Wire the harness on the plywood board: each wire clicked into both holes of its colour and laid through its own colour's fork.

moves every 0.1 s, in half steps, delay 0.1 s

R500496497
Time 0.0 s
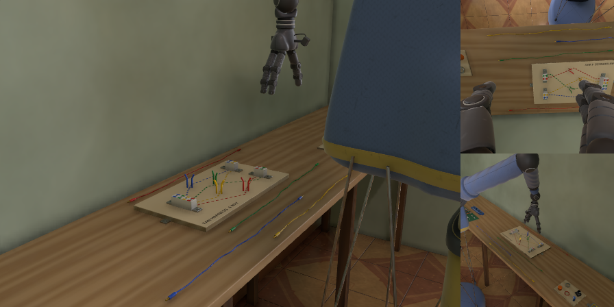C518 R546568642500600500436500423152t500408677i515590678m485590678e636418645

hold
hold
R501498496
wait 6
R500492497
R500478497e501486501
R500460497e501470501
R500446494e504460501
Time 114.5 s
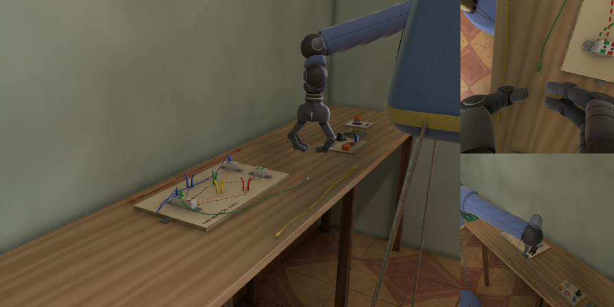C518 R572627646500600500409500541028t500474659i515524660m485524660e672506667

R476572457500490500500t500501500i500499500m500499500
R476574460500492500500t500504498i500496499m500496499
R485564468500494500500t500500499i500499500m500499500e468536494
R491552481t500506497i500495498m500494498e480522496
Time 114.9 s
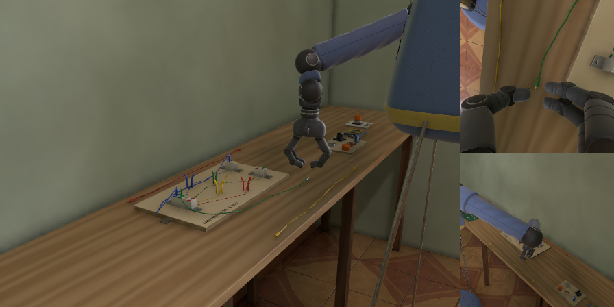C518 R568641639500600499407501536021t500478658i515521660m485521660e664515666

R498542491t500500501i500500501m500500501
R500538494501500501500t500503499i500497499m500497499
R500522497t500498502i500502501m500502501
R500506500i500501501
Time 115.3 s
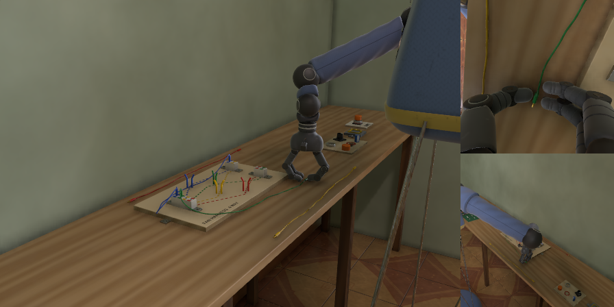C518 R567652636500600500406500534015t500481657i515518659m485518659e660520665

Rt500497502i500503502m500503502
Rt500497503m500504503
Rt500502502i500499502m500499502
R504500502t500503502i500497502m500497502
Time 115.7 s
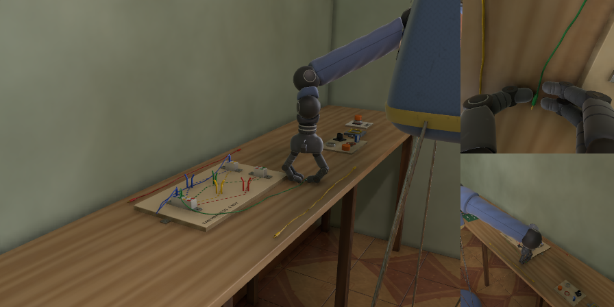C518 R566652637500600500406500534014t500481657i515518659m485517658e660520665

R505500503t500504501
R505504503t500504501i500496501m500496501
R504506502t500503501i500496501m500496501
Rt500503501i500496501m500496501
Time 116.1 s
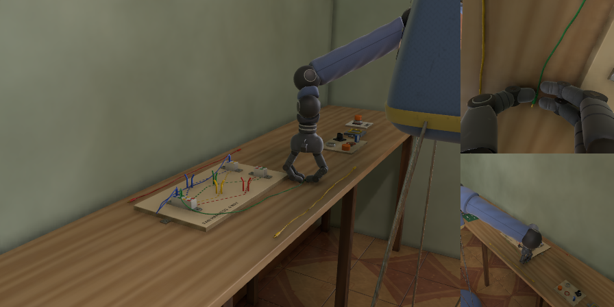C518 R567652637499600500406499534006t500486658i515514659m485514659e661519665

R504506499t500503501i500496501m500496501
Rt500503501i500495501m500496501
Rt500498501m500499501
Ri500495500m500501500
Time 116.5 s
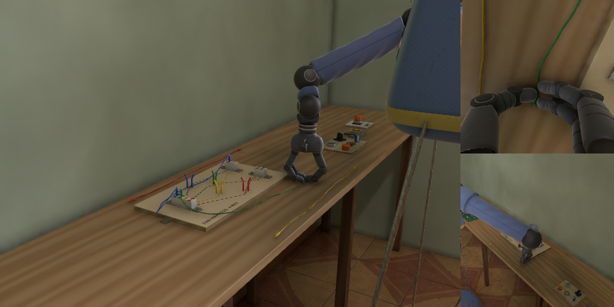C518 R567652637499600500406499534000t500488658i515510660m485510660e661519665

Rt500498500i500495500
Ri500495500
hold
Rt500500501i500500501m500500501
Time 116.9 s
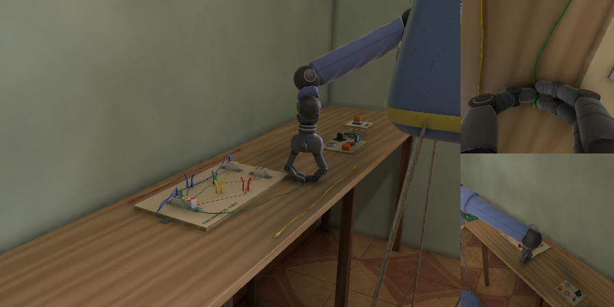C518 R566652638499600500406499535000t500487657i515506659m485510659e661519665

Rt500502500i500499500m500499500
Rm500498500
hold
hold
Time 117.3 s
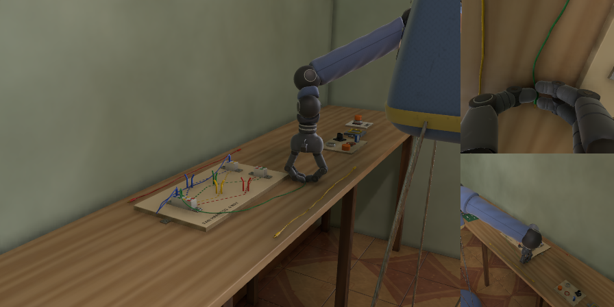C518 R567652637499600500406499534000t500487657i515506659m485510659e661519665

hold
R503498497
R504490499
R503478497t500502499
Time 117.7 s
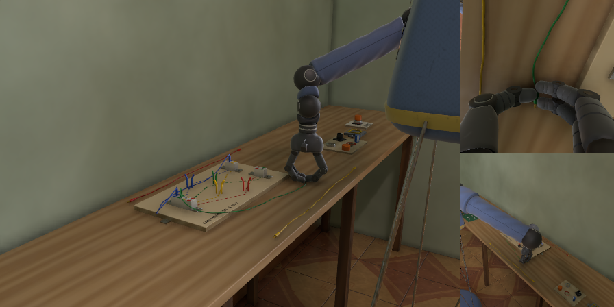C518 R567652637500600500406500534000t500487658i515506660m485510659e661519665

R502464496i500498499
R500452497t500503499m500497499
R500450497t500504498i500497498
R501466499
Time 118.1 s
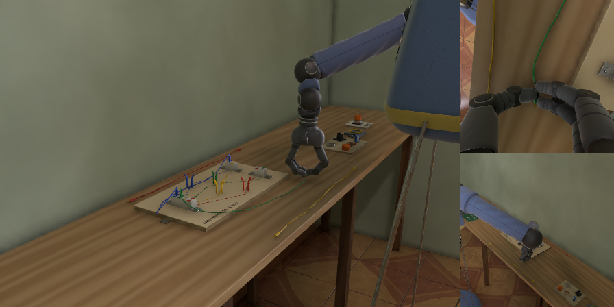C518 R567644638499600500406499534000t500488658i515506660m485510660e663517666

R500486497t500504498i500496498m500496498
hold
R500498497
hold
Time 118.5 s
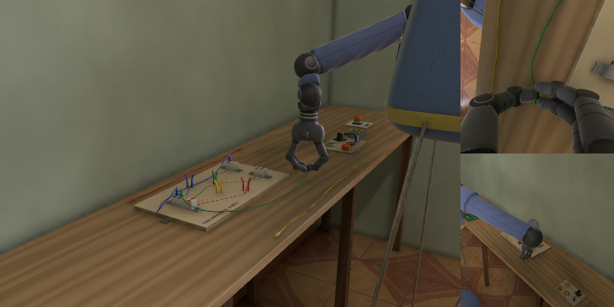C518 R567642637500600500406500534000t500488658i515505660m485510660e663515666

hold
hold
R503498497
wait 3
R501466499501500501500t500506497i500496498m500494498
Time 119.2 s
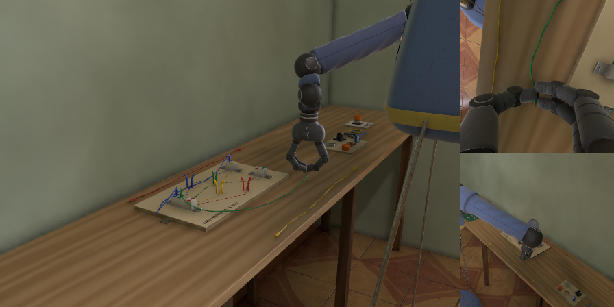C518 R567642637500600500406500534000t500488658i515505660m485510660e663515666

R503430500503500503500t500507496i500495497m500494497
R507396502505502506500
R510378502508502506500e539442508
R510368502509502508500e544438507
